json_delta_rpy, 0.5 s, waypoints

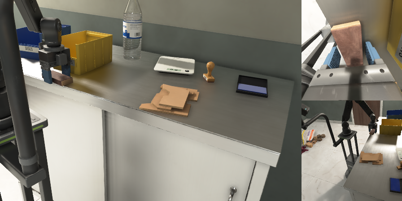R 284 153 15, 0 0 -100, 100 5 0, 69. Camera -228 -684 374, 72 55 -43, 63 -78 5

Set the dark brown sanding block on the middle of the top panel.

{"arm": {"position": {"x": 0.1, "y": 0.1, "z": 2.0}, "grip": 0.42}}
